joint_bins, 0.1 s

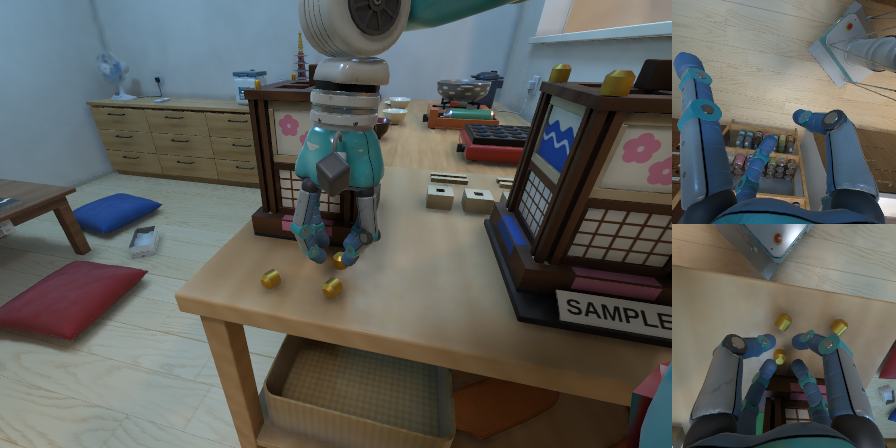R joints 70 69 -80 128 81 -71 75, 352 -236 46, -1 9 -100, 100 -1 -1, 28, tips 0 -21 123, 20 0 123, 0 21 123, -21 0 123. L joints 111 102 -81 115 -62 103 -51, 338 407 332, 0 0 -100, 0 -100 0, 29, tips 0 22 123, 92 0 112, 0 -21 123, -92 0 112. Torso joints 393. Base. Head -41 30. Camera 146 -59 230, 66 -57 -50, -65 -76 0

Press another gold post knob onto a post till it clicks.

130 129 128 126 129 124 136 55 128 128 128 128 128 128 128 128 128 128 128 128 128 128 128 128 128 128 128 60 128 128 128 128 128 128 128 128 128 128 128 128 128 128 128 128 128 128
